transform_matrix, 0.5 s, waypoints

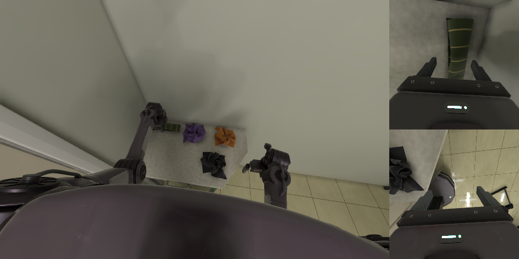R 345 -277 905, 0 0 -100, 0 -100 0, 110. L 593 299 863, 17 0 -99, 99 0 17, 86. Base. Head 9 57. Camera 124 11 1598, 53 8 -84, 15 -99 0
right matrix: 1.000 0.000 -0.002 0.345 0.000 -1.000 0.000 -0.277 -0.002 0.000 -1.000 0.905; gripper: 0.110
left matrix: 0.004 0.985 0.171 0.593 1.000 -0.004 0.001 0.299 0.001 0.171 -0.985 0.863; gripper: 0.086
base: 0.000 0.000 0.000
head: 0.152 0.998

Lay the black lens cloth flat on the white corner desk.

right matrix: 1.000 0.000 -0.001 0.346 0.000 -1.000 0.001 -0.277 -0.001 -0.001 -1.000 0.905
left matrix: 0.005 0.991 0.137 0.590 1.000 -0.006 0.005 0.298 0.006 0.137 -0.991 0.880
